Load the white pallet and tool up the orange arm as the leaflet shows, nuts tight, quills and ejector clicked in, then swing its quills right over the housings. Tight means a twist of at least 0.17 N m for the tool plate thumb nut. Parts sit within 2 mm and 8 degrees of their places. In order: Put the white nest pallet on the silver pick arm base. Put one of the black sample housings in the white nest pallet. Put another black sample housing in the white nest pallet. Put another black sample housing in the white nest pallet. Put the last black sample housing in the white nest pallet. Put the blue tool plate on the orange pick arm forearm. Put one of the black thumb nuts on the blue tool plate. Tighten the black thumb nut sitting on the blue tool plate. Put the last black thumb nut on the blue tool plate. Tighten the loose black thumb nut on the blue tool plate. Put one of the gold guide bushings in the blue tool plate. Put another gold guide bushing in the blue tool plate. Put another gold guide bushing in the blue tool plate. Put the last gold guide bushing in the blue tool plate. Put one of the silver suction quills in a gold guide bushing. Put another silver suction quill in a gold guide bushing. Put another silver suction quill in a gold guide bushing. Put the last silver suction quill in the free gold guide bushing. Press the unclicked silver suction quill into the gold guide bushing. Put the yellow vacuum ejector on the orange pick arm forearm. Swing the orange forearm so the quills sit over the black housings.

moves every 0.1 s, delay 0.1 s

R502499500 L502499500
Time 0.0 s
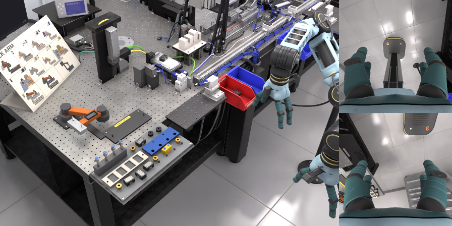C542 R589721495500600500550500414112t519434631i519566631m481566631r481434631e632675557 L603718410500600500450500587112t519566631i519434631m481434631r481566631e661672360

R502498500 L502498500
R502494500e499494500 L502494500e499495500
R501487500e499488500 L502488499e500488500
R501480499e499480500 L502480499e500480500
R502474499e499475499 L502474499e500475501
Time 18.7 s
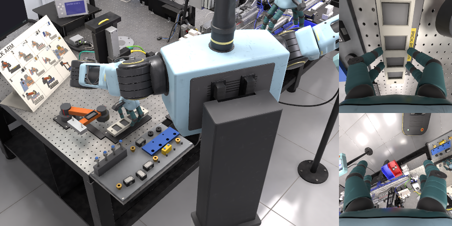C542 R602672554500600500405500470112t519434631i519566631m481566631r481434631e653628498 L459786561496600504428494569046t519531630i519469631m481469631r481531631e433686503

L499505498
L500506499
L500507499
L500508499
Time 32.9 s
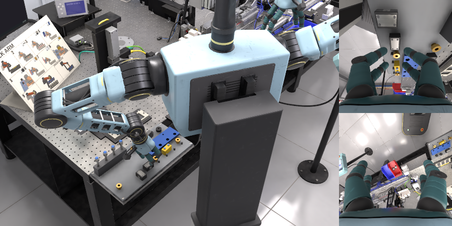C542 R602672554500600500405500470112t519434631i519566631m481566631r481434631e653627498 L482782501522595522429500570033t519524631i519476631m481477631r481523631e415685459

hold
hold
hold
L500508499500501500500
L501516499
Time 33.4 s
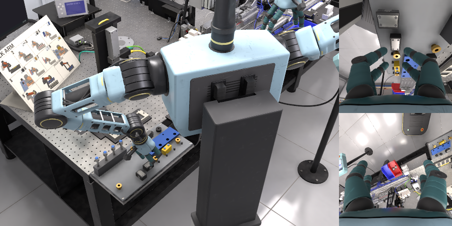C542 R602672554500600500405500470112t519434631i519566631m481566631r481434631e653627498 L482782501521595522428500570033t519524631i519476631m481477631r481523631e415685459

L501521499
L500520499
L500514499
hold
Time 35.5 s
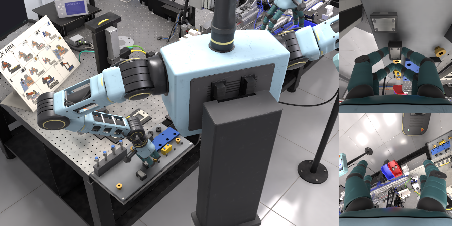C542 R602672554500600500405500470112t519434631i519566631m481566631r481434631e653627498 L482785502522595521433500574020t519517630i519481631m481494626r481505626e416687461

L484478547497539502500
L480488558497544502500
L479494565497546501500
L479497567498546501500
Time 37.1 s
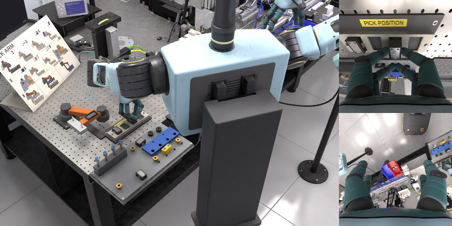C542 R602672554500600500405500470112t519434631i519566631m481566631r481434631e653627498 L463783560522595476570502571020t519517630i519481631m481494626r481506626e445690510

hold
hold
L499501499499500501500
L499502499
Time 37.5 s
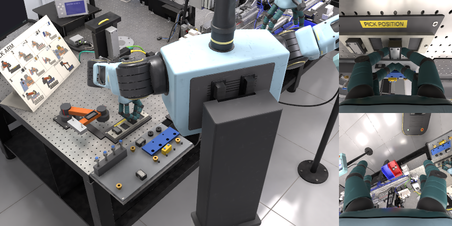C542 R602672554500600500405500470112t519434631i519566631m481566631r481434631e653627498 L462784561521595476570502571020t519517630i519481631m481494626r481505626e445690510

L499503499
L500504499
L499504499
L500505499
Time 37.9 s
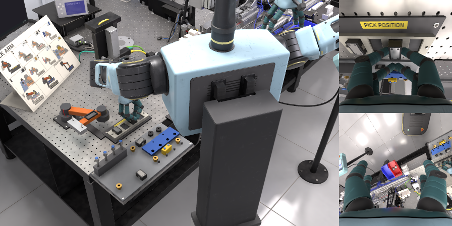C542 R602672554500600500405500470112t519434631i519566631m481566631r481434631e653627498 L462785561521595475570503571020t519517630i519481631m481494626r481505626e447690510

L500505499
L500505498
hold
hold
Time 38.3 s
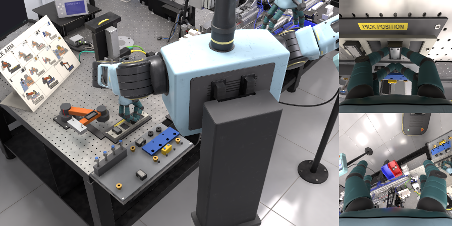C542 R602672554500600500405500470112t519434631i519566631m481566631r481434631e653627498 L462787561520595475570504571020t519517630i519481631m481494626r481505626e449692511

Lt500484494i500527487
hold
hold
Lt500492497i500514495m500506497r500494497
Lt501500500i500499500m500499500r500499500
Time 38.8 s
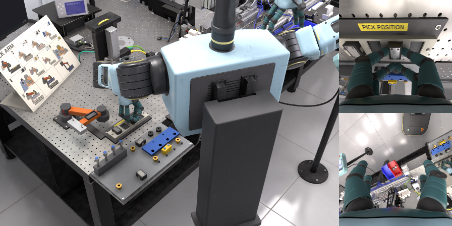C542 R602672554500600500405500470112t519434631i519566631m481566631r481434631e653627498 L462787561520595475570503571020t518517630i519481631m481494626r481506626e449692511

Lt500502500i500498500m500498500r500502500
Lt500505500i500497500m500496500r500504500
Lt500512501i500491500m500487502r500515502
Lt500515501i500489499m500483503r500518503
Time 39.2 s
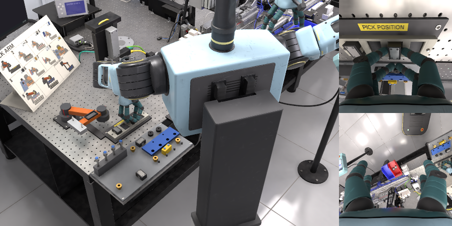C542 R602672554500600500405500470112t519434631i519566631m481566631r481434631e653627498 L462787561520595475570503571026t518519630i519477631m481491627r481509627e449692511

Lt500515501i500494500m500484503r500517503
Lt500513501m500489503
L500500499t500503500i500501500m500493501r500506501
Lt500496500m500496501r500504501
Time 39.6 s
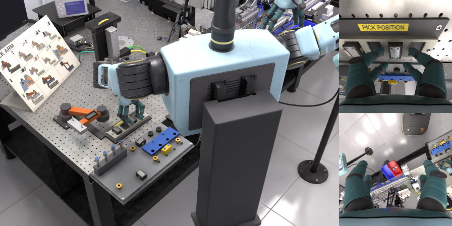C542 R602672554500600500405500470112t519434631i519566631m481566631r481434631e653627498 L462787561520595475570503571050t518535631i519470631m481474630r481526630e449692511

hold
Lt500496500
hold
Lm500499500
hold
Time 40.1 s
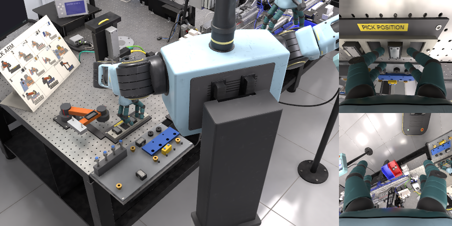C542 R602672554500600500405500470112t519434631i519566631m481566631r481434631e653627498 L462787561520595475570504571044t518530631i519470631m481471631r481529631e449692511

hold
L500494499r500501500
L500485498
L501473492
L505461480500499499500
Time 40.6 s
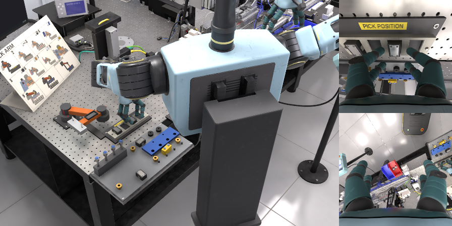C542 R602672554500600500405500470112t519434631i519566631m481566631r481434631e653627498 L462785561520595475570504571044t518530631i519470631m481470631r481530631e448691511

L511462464500498498500
L518476446499497497500
L523495435499497496500e462488465
L524511431499497496500
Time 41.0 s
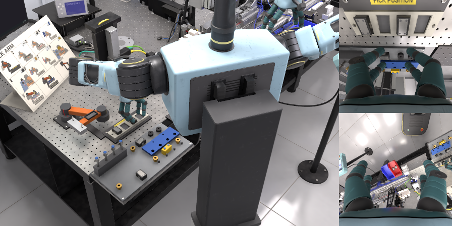C542 R602672554500600500405500470112t519434631i519566631m481566631r481434631e653627498 L466775550522595476569502572044t518530631i519470631m481470631r481530631e432683503

L522518439499497496500
L517520452
L511516468498498497500
L506509483499499498500
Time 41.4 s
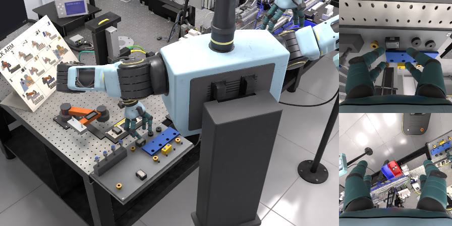C542 R602672554500600500405500470112t519434631i519566631m481566631r481434631e653628498 L473780531525594477567500574044t518530631i519470631m481470631r481530631e425683494

L503504492
hold
hold
hold
hold
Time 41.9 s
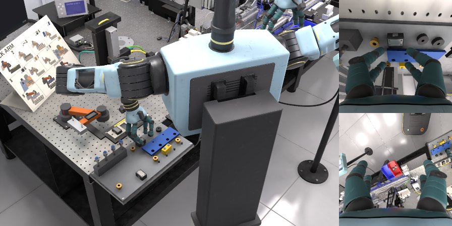C542 R602672554500600500405500470112t519434631i519566631m481566631r481434631e653627498 L474782529527593476566500575044t518530631i519470631m481470631r481530631e424684492

hold
L500508499500499500500
L500516499500498500500
L501521499
L500520499
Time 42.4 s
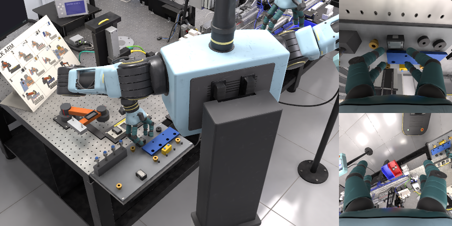C542 R602672554500600500405500470112t519434631i519566631m481566631r481434631e653627498 L474785529527593476566500576044t518530631i519470631m481470631r481530631e425685492

L500514499
hold
hold
Lt500494500i500506500m500506500r500494500
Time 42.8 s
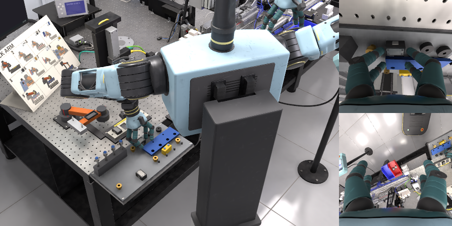C542 R602672554500600500405500470112t519434631i519566631m481566631r481434631e653627498 L474789529527593476565500576044t518530631i519470631m481470631r481530631e427688493

Lt500488500i500512500m500512500r500488500
Lt500488500i500512500m500512500
Lt500498499i500505499m500504499r500496499
Lt500493497i500516495m500510496r500490496
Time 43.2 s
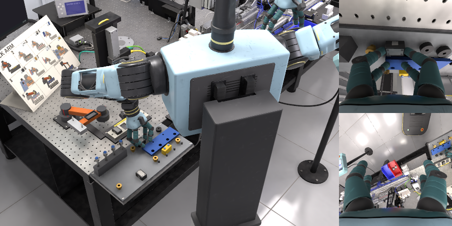C542 R602672554500600500405500470112t519434631i519566631m481566631r481434631e653627498 L474789529527593477565500576034t518524632i519474632m481481631r481520631e427688493

Lt500486494i500526490m500517492r500482492
Lt500484494i500526490m500518492r500482492
Lt500481494i500528489m500515494r500485494
Li500529489m500508497r500492497
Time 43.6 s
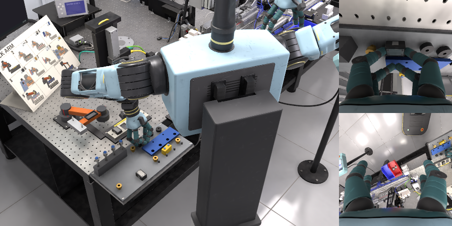C542 R602672554500600500405500470112t519434631i519566631m481566631r481434631e653627498 L474789529527593477565500576032t518524630i519475631m481494625r481506625e427688493

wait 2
L499492499
L498485501500497500500
L492481509500485501500
L487481518501471502500
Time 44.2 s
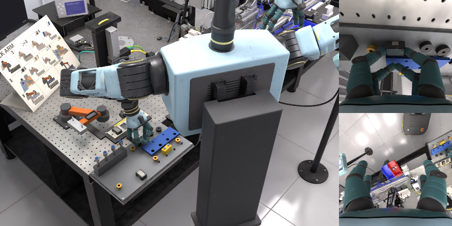C542 R602672554500600500405500470112t519434631i519566631m481566631r481434631e653627498 L474787529527593477565500576032t518523630i519475631m481494626r481506626e426687493

L482482525501460503500
L479483529501455504500
L478486530501452504500e491489492
L478489531501451504500e493490494
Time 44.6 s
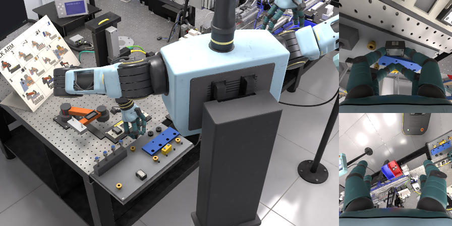C542 R602672554500600500405500470112t519434631i519566631m481566631r481434631e653628498 L469782536531594489532501595032t518523630i519475631m481494626r481506626e422684489

L479494530501451503500e495493495
L479499530501451501500e498498498
L479504529502452498500
L480509527502453496500
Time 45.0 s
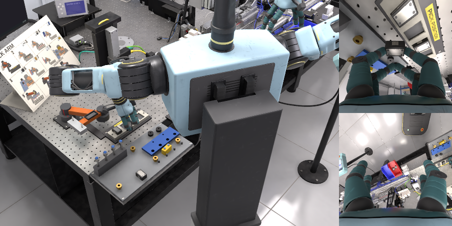C542 R602672554500600500405500470112t519434631i519566631m481566631r481434631e653627498 L462779547529596506478501597032t518523630i519475631m481494626r481506626e421681487

L482511523502458495500
L486512519502466495500
L492508512502478496500
hold
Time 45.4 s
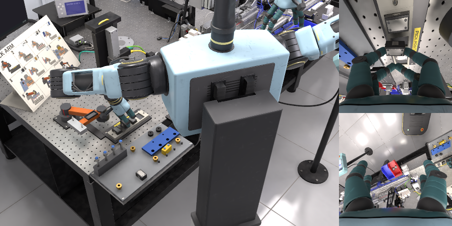C542 R602672554500600500405500470112t519434631i519566631m481566631r481434631e653628498 L456782556527594521435502576032t518523630i519475631m481494626r481506626e421683487

hold
L499500499
hold
hold
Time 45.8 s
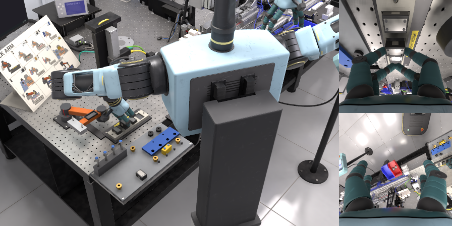C542 R602672554500600500405500470112t519434631i519566631m481566631r481434631e653628498 L455783558527593525428502569032t518523630i519475631m481494626r481506626e422684487

L500502499500500501500
L500504500
L501505500499499501500
L500504500
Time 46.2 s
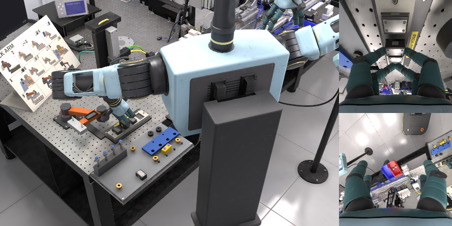C542 R602672554500600500405500470112t519434631i519566631m481566631r481434631e653628498 L455784558526593525428502569032t518523630i519475631m481494626r481506626e422685487

L500504499
L500504499
L500504499
L500504499
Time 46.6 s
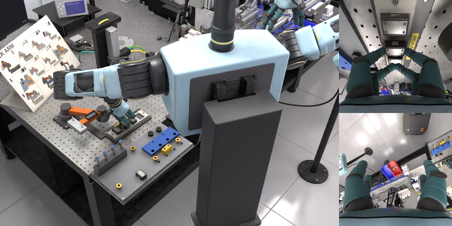C542 R602672554500600500405500470112t519434631i519566631m481566631r481434631e653628498 L455786558525594524427502569032t518523630i519475631m481494626r481506626e423686488

hold
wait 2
Lt500487496i500523492m500506497r500495497
Lt500495499i500508498m500502499r500498499
Lt500501500i500499500m500499500r500501500
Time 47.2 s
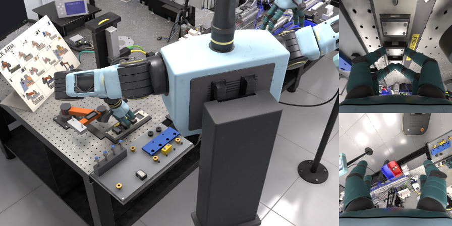C542 R602672554500600500405500470112t519434631i519566631m481566631r481434631e653628498 L455787558525594524427502569032t518523630i519475631m481494626r481506626e423686488

Lt500503500i500497500m500497500r500503500
Lt500505500i500495500m500495501r500505501
Lt500508500i500494499m500484503r500516503
Lt500504500i500497499m500482504r500517504
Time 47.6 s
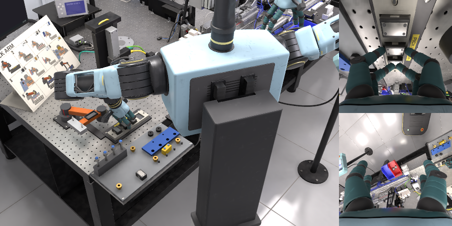C542 R602672554500600500405500470112t519434631i519566631m481566631r481434631e653628498 L455787558525594524427502569039t518527631i519472632m481491626r481509626e423686488

Lt500501501i500501500m500484504r500515504
Li500502500r500510502
Lt500499500m500495501r500506501
hold
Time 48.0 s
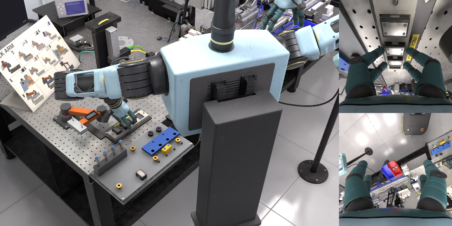C542 R602672554500600500405500470112t519434631i519566631m481566631r481434631e653628498 L455787558525594524427502569044t518530631i519470631m481473631r481527630e423686488

Lm500498500
L500498499m500498500
L500491499
L501482498
L502466493500501501500
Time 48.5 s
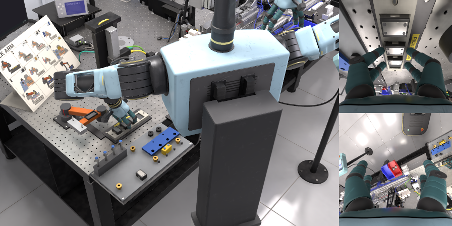C542 R602672554500600500405500470112t519434631i519566631m481566631r481434631e653628498 L455786558525594524427502569044t518530631i519470631m481471631r481529631e423686488

L505453486499501502500
L509451471498501503500r500501500
L515457457497501503500
L519471444496501503500e484479468
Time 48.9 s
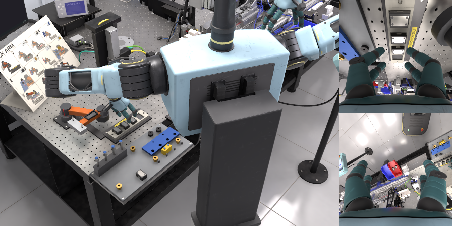C542 R602672554500600500405500470112t519434631i519566631m481566631r481434631e653628498 L456774554523594523428501569044t518530631i519470631m481470631r481529631e418679483

L522483436496501503500
L523492432496502503500
L524498431496502503500
L524504431496502503500
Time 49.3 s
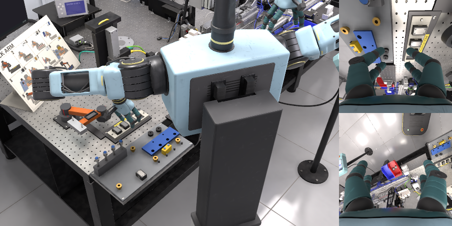C542 R602672554500600500405500470112t519434631i519566631m481566631r481434631e653627498 L462766535520596520428500570044t518530631i519470631m481470631r481530630e413673472

L524510431496501504500
L523518433496501504500
L522524436496501504500e502512489
L521530440496501503500e504516495
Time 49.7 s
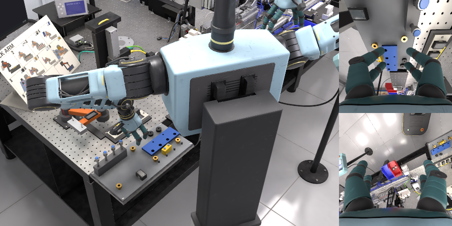C542 R602672554500600500405500470112t519434631i519566631m481566631r481434631e653627498 L470769513515598516429500571044t518530631i519470631m481470631r481530630e412674463

L519532445497501503500e505519499
L515529456497501502500
L511522468498501502500
L506513481
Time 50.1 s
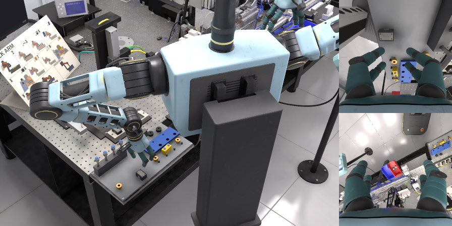C542 R602672554500600500405500470112t519434631i519566631m481566631r481434631e653628498 L475779495512599512430500571044t518530631i519470631m481470631r481530630e413680462

hold
hold
hold
hold
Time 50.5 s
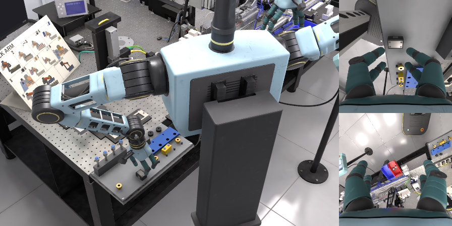C542 R602672554500600500405500470112t519434631i519566631m481566631r481434631e653628498 L477782491511599511431500572044t518530631i519470631m481470631r481530630e414682462

L500509499
L500517500
L500522500
L500520499
L500514499
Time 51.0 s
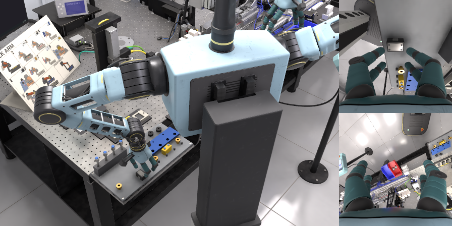C542 R602672554500600500405500470112t519434631i519566631m481566631r481434631e653628498 L477787491511599511431500572044t518530631i519470631m481470631r481530630e415685463

hold
hold
Lt500494500i500506500m500505500r500495500
Lt500488500i500512500m500511500r500489500
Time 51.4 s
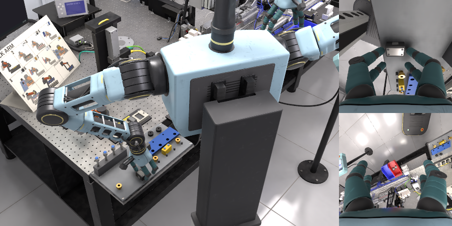C542 R602672554500600500405500470112t519434631i519566631m481566631r481434631e653628498 L477790491511599511431500572044t518530631i519470631m481470631r481530630e416687464

Lt500488500i500512500m500511500
Lt500499500i500504499m500503500r500498500
Lt500493497i500515495m500509497r500492497
Lt500487494i500525490m500517493r500483493
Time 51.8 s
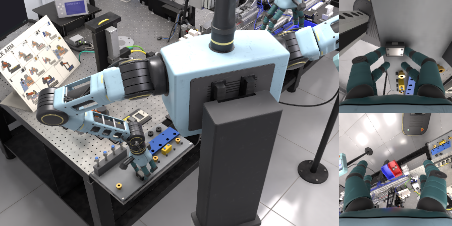C542 R602672554500600500405500470112t519434631i519566631m481566631r481434631e653628498 L477790491511599511431500572034t518524632i519474632m481479631r481521631e416687464

Lt500483494i500526490m500519492r500480492
Lt500480493i500528489m500516493r500483493
Lm500508497r500492497
hold
